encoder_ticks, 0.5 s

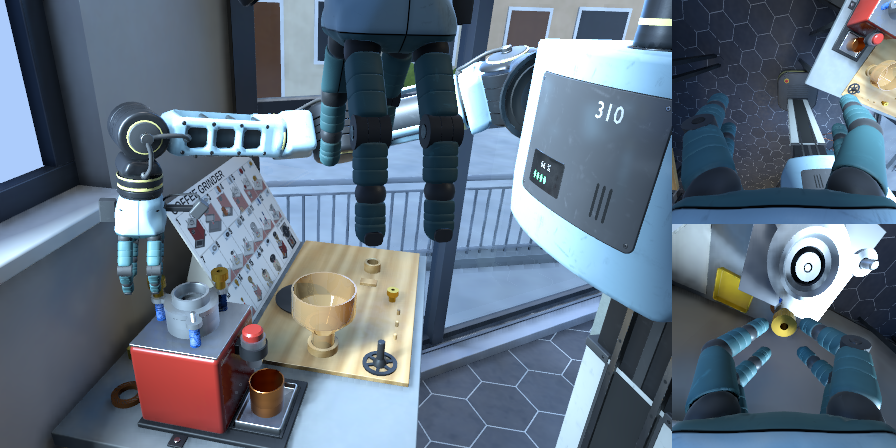R joints 67 24 -54 57 -124 93 108, 628 -221 228, 10 1 -99, -10 100 0, 31, tips 19 -24 131, 19 24 131, -19 23 131, -19 -23 131. L joints 142 43 -109 107 -50 97 -29, 383 152 506, 0 0 -100, 0 -100 0, 112, tips 19 66 131, 19 -66 131, -19 -66 131, -19 66 131. Torso joints 785. Base. Camera 460 435 605, -17 -89 -42, -98 17 3
2813,2317,1428,2696,639,3106,3281,31,19,-24,131,19,24,131,-19,23,131,-19,-23,131,3664,2534,810,3265,1484,3153,1713,112,19,66,131,19,-66,131,-19,-66,131,-19,66,131,785,0,0,2048

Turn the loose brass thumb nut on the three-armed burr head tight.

2845,2328,1368,2676,767,3103,2469,31,19,-23,131,19,24,131,-19,23,131,-19,-23,131,3664,2534,810,3265,1484,3153,1713,112,19,66,131,19,-66,131,-19,-66,131,-19,66,131,785,0,0,2048
